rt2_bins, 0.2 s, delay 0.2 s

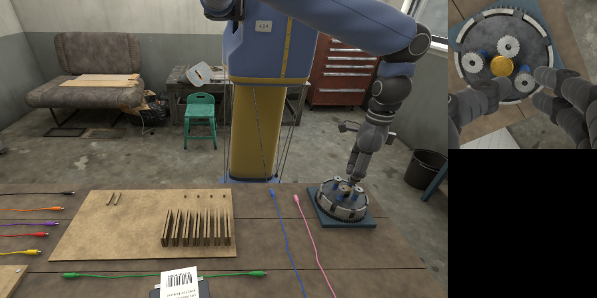R 692 197 130, 1 1 -100, -88 48 0, 21, tips 0 -23 177, 15 21 178, -15 21 178. Base. Camera 1228 -190 579, -82 -1 -57, -2 100 1

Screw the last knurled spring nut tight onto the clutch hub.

0 128 129 128 128 128 206 219 128 128 128 128 128 128 128 128 128 128 128 128
